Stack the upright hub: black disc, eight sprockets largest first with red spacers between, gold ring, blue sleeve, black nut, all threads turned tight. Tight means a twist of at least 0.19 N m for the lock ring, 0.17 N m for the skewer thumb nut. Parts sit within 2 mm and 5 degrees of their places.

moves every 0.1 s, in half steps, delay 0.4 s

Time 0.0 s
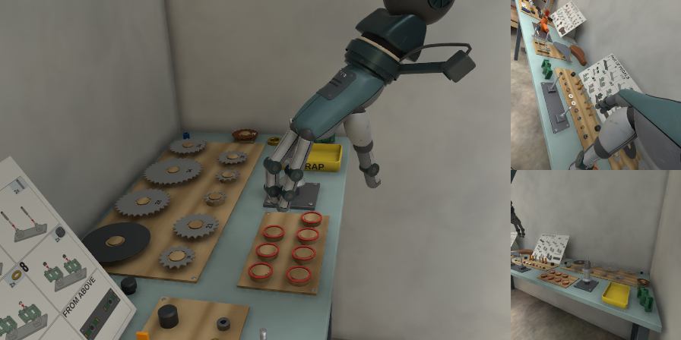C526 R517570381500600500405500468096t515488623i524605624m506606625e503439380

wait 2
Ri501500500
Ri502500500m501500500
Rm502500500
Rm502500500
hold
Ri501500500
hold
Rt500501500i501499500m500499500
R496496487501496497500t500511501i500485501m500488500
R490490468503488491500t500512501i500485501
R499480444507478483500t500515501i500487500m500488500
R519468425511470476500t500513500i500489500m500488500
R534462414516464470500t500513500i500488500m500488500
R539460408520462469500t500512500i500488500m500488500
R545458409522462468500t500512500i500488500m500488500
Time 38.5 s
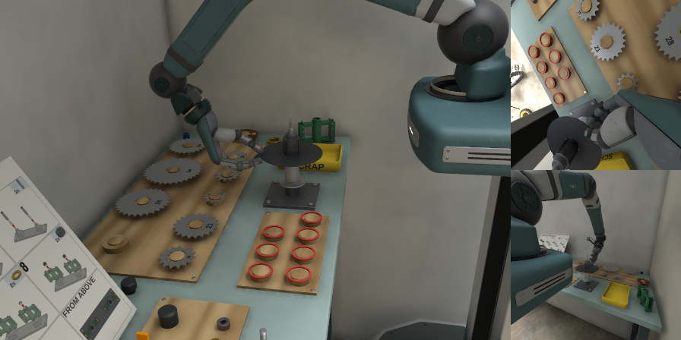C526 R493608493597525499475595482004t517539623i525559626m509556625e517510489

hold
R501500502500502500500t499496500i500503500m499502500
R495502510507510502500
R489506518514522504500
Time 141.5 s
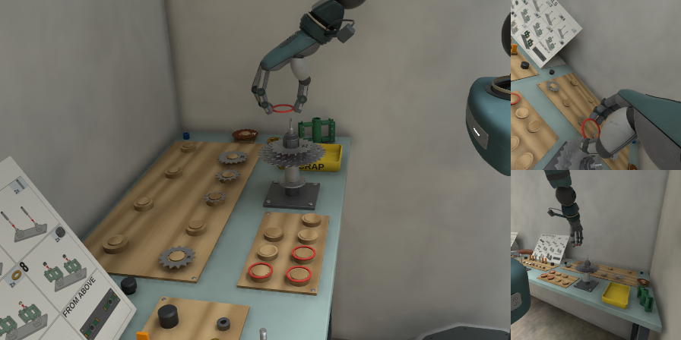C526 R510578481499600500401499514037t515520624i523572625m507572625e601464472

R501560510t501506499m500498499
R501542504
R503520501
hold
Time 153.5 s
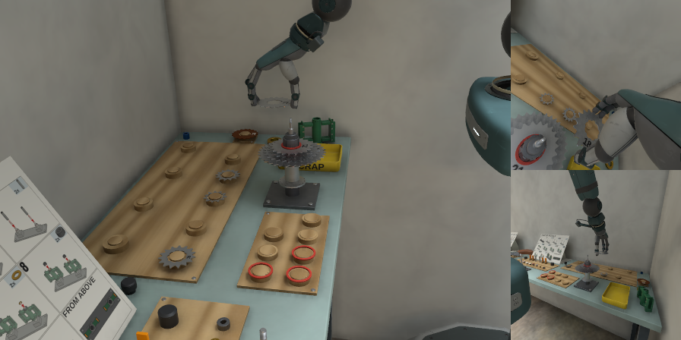C526 R507585509497600503406497534072t515503624i524590625m506591625e589468481

R499558490t501506501
R499540496
R499520498
hold
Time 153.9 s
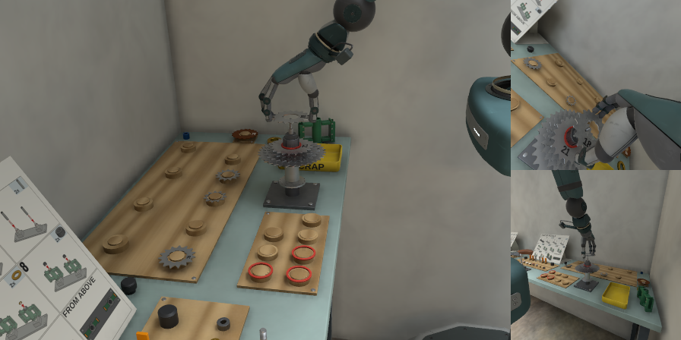C526 R513590494498600504403497522072t515503624i524590625m506591625e594466476

hold
hold
R500502500502498499500
R498504501
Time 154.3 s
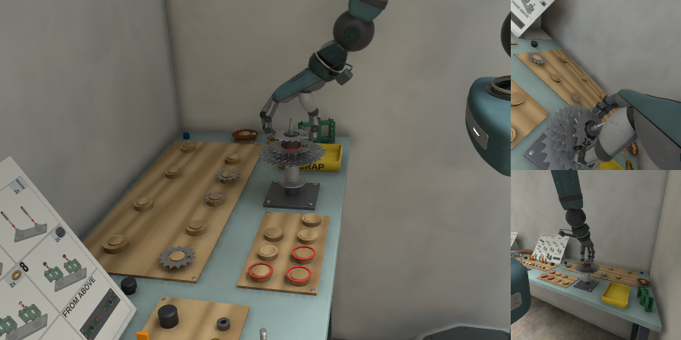C526 R513598494498600503403497522072t515503625i524590625m506591625e585469478

R498506501
hold
R500502500
R501502497
R502502499
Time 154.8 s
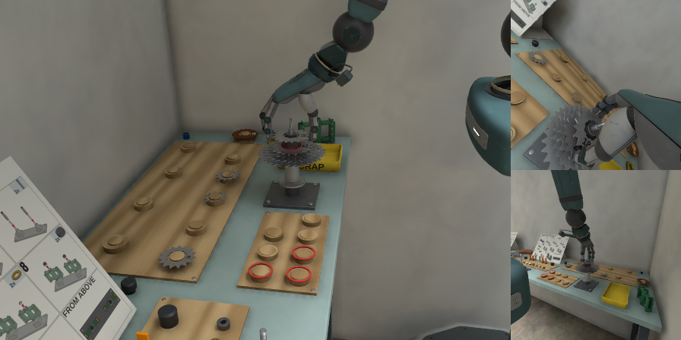C526 R513598494498600504402497521072t515503625i524590625m506591625e584469479

R501502502
R501502502
R500502500
R499502498
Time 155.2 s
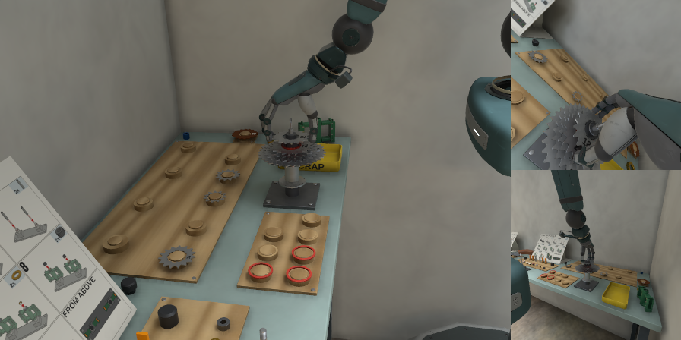C526 R513599494498600504402497521072t515503625i524590625m506591625e584470479

hold
hold
hold
R500506500502498499500
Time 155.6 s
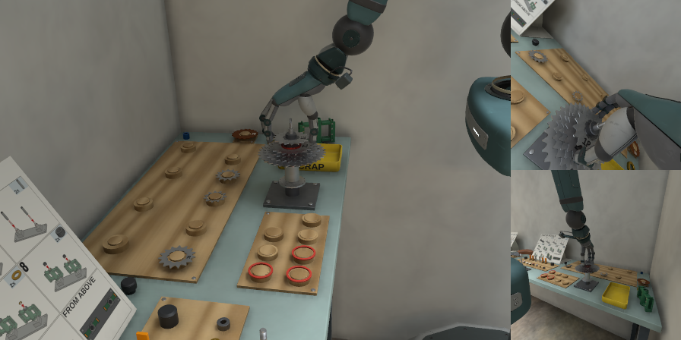C526 R513599494498600504402497521072t515503625i524590625m506591625e583470479

R500510500502496499500
R500508500
hold
hold
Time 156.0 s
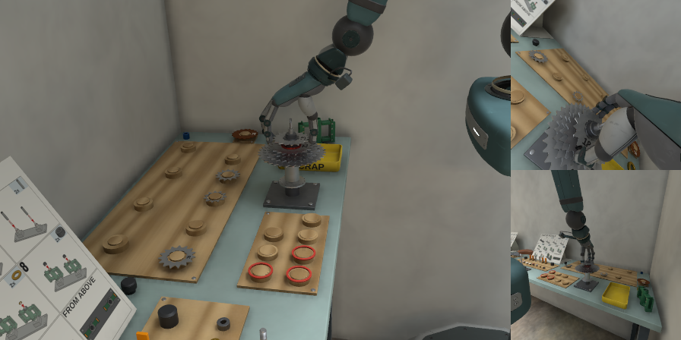C526 R513600494498600504402497521072t515503625i524590625m506591625e583470479

Rt500505500i500498500m500498500
Rt500502500i500499500m500499500
Rt500499500i500501500m500501500
Rt500497500i500503500m500503500
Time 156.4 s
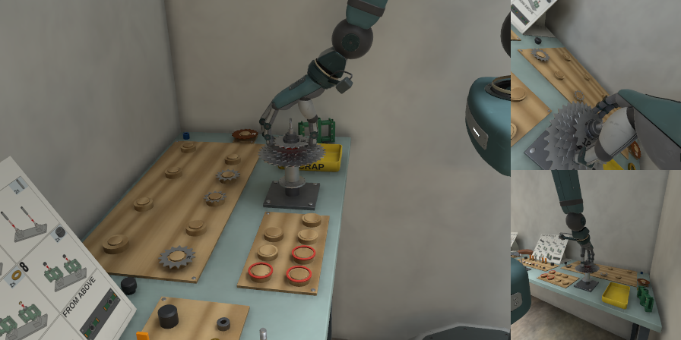C526 R513601494498600505402497520072t515503625i524590625m506591625e582471479

Rt500496500i500504500m500505500
Rm500504500
Ri500504500m500503500
hold
R500498500t500499500
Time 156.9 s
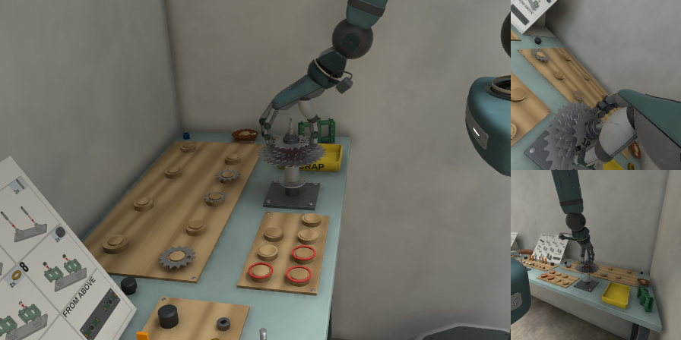C526 R513601494498600505402497520078t515500625i524593625m507593625e582471479

R500484500
R500474500
R502480499
R500492500
hold
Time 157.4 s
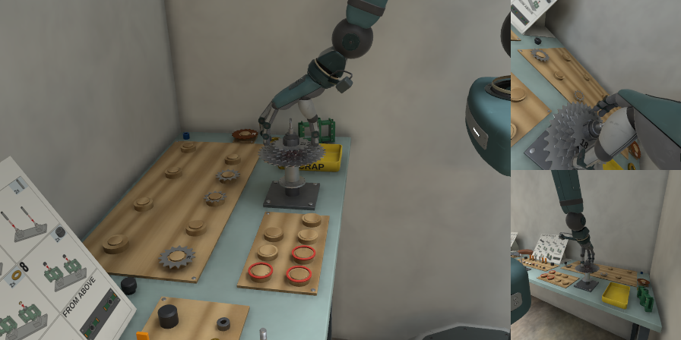C526 R513601494498600505402497520084t515498625i524597625m507596625e582471479

hold
Rt500505500i499493500m500494500
Rt500511500i499487500m500488500
Rt500511500i500488500m500488500
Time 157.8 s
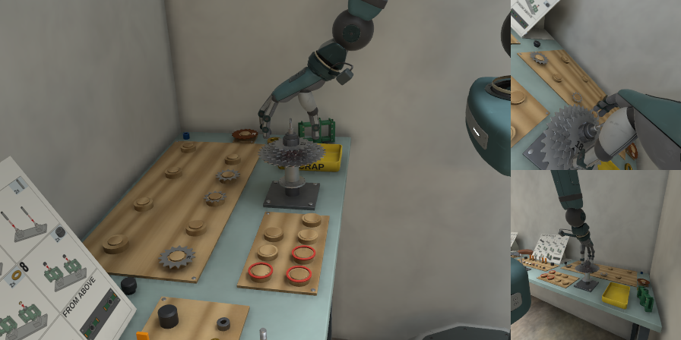C526 R513597494498600505402497520084t515497625i524597625m507596625e585469478

Rt500511500i500495500m500494500
Rt500503500i500495500m500495500
Rt500503500
Ri500498500m500498500
Rt500510499i500496500m500495499
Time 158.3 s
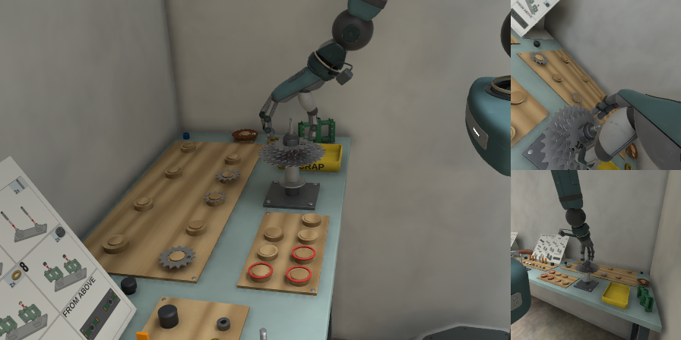C526 R513597494498600505402497520065t515506625i524586625m507586625e585469478

R501498497500498500500t500502500i500498500m500498500
R502494479500494500500t500508499i500495500m500495499
R500490454500488500500t500497500i500502500m500502500
R500486427498482501500i500502500
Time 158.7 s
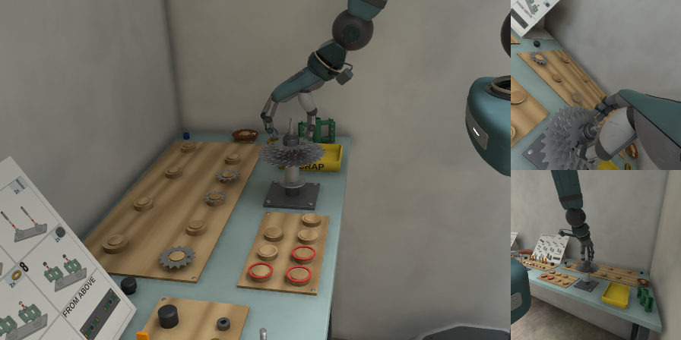C526 R513597494498600505402497520056t515511625i524582625m507582626e585469478

R501488408497478499500
R502500397497476499500
R502512393496476499500
R503528394496476499500t500499500
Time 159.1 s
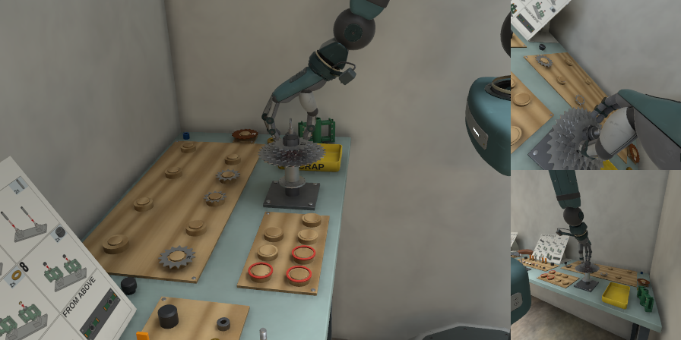C526 R513596489498600505401497515046t515517624i524578625m506578625e587468476

R502542397497476499500
R500560406497478499500
R501574416498482501500
R503580422496484501500
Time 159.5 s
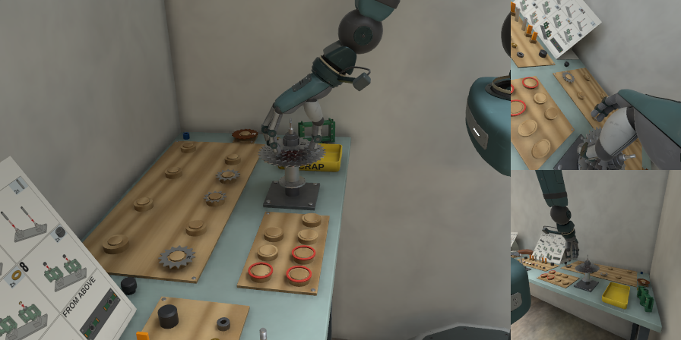C526 R513596469498600503400498499053t515513624i524581625m507581625e588468471

R502582426498484501500
R503580434497486499500
R501572443497488499500
R501556462498492501500
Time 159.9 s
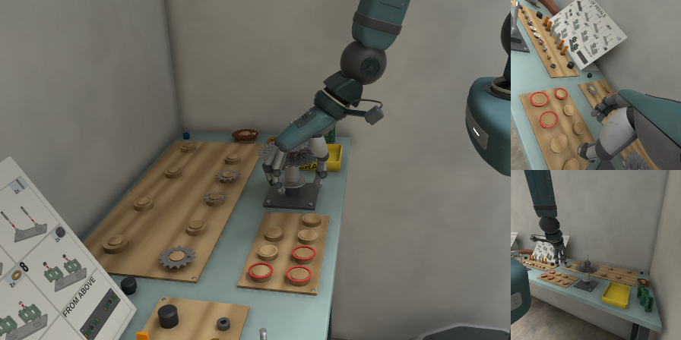C526 R513607451498600502401499483053t515513624i524581625m507581625e575474463

R503542482
R503524495
hold
hold
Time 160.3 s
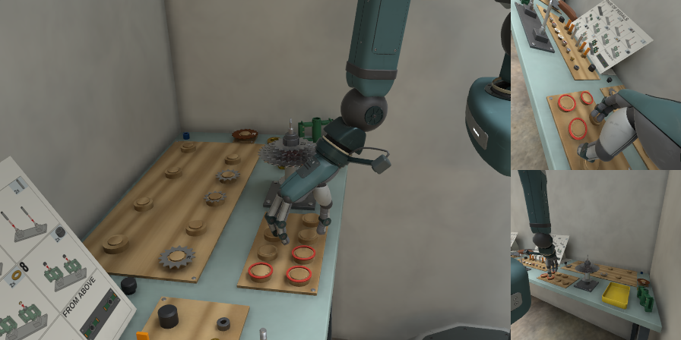C526 R513624437499600500404499473053t515512624i524581625m507581625e561486454

hold
hold
R498498501
hold
